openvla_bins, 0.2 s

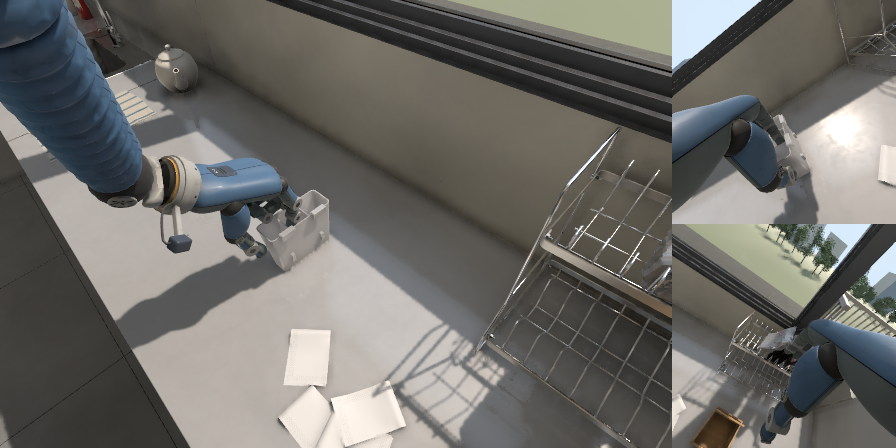R 260 59 160, 7 67 74, 73 -54 42, 154, tips 26 -17 196, 37 167 199, 7 168 200, -22 168 194. L -123 21 771, 17 58 79, -71 63 -31, 32, tips 27 -35 198, 27 -117 200, 11 -70 120, -18 -64 106. Camera 1523, -7 -67 -74

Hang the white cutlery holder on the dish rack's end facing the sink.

128 128 128 128 128 128 255 128 128 128 128 128 128 128 128 128 128 128 128 128 128 128 128 128 128 41 128 126 128 129 131 128 128 128 128 128 128 128
